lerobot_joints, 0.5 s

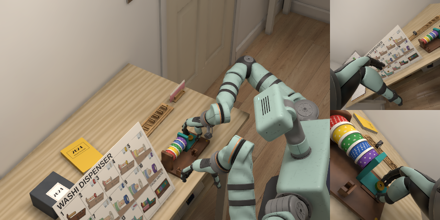R joints 112 62 -71 126 104 -122 144, 552 -115 37, 6 -1 -100, 97 -25 6, 29, tips 13 19 104, 20 61 106, 5 60 105. L joints 166 102 -77 114 165 -141 104, 404 298 317, 0 0 -100, -100 0 0, 81, tips 13 10 103, 18 -89 104, 3 -90 105. Torso joints 60. Base. Camera 183 1222 1533, 24 -67 -70, -95 -32 -1
{"right_j1.pos": 112.1, "right_j2.pos": 61.6, "right_j3.pos": -70.7, "right_j4.pos": 125.9, "right_j5.pos": 103.5, "right_j6.pos": -122.3, "right_j7.pos": 143.5, "right_grip.pos": 36, "right_thumb_x.pos": 12.9, "right_thumb_y.pos": 19.0, "right_thumb_z.pos": 104.1, "right_index_x.pos": 20.4, "right_index_y.pos": 61.2, "right_index_z.pos": 105.5, "right_middle_x.pos": 5.3, "right_middle_y.pos": 59.5, "right_middle_z.pos": 105.0, "left_j1.pos": 166.2, "left_j2.pos": 102.4, "left_j3.pos": -77.1, "left_j4.pos": 114.3, "left_j5.pos": 164.7, "left_j6.pos": -140.6, "left_j7.pos": 104.3, "left_grip.pos": 100, "left_thumb_x.pos": 12.7, "left_thumb_y.pos": 10.4, "left_thumb_z.pos": 103.3, "left_index_x.pos": 17.8, "left_index_y.pos": -89.1, "left_index_z.pos": 104.3, "left_middle_x.pos": 3.4, "left_middle_y.pos": -89.5, "left_middle_z.pos": 105.2, "t1.pos": 60.3, "forward.pos": 0.0, "left.pos": 0.0, "turn_left.pos": 0.0}

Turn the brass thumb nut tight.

{"right_j1.pos": 111.9, "right_j2.pos": 59.9, "right_j3.pos": -70.5, "right_j4.pos": 124.0, "right_j5.pos": 103.2, "right_j6.pos": -122.8, "right_j7.pos": 143.2, "right_grip.pos": 35, "right_thumb_x.pos": 12.9, "right_thumb_y.pos": 18.5, "right_thumb_z.pos": 104.1, "right_index_x.pos": 19.8, "right_index_y.pos": 59.7, "right_index_z.pos": 105.0, "right_middle_x.pos": 5.4, "right_middle_y.pos": 59.5, "right_middle_z.pos": 105.4, "left_j1.pos": 166.0, "left_j2.pos": 102.5, "left_j3.pos": -77.1, "left_j4.pos": 114.3, "left_j5.pos": 164.5, "left_j6.pos": -140.4, "left_j7.pos": 104.0, "left_grip.pos": 100, "left_thumb_x.pos": 12.7, "left_thumb_y.pos": 10.4, "left_thumb_z.pos": 103.3, "left_index_x.pos": 17.8, "left_index_y.pos": -89.1, "left_index_z.pos": 104.3, "left_middle_x.pos": 3.4, "left_middle_y.pos": -89.5, "left_middle_z.pos": 105.2, "t1.pos": 60.7, "forward.pos": -0.3, "left.pos": -0.1, "turn_left.pos": 0.0}
